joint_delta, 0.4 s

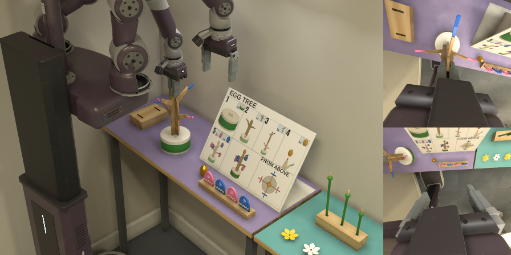R joints 31 0 17 122 0 41 -31, 303 -335 1265, 0 0 -100, 0 -100 0, 94. L joints -31 52 18 89 1 21 26, 419 -26 1025, 0 -1 -100, -7 -100 1, 10. Torso joints 948. Base. Camera -990 -1382 2130, 62 56 -54, 67 -74 0

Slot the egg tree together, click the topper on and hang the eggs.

L500500500500499501501520 B500500500
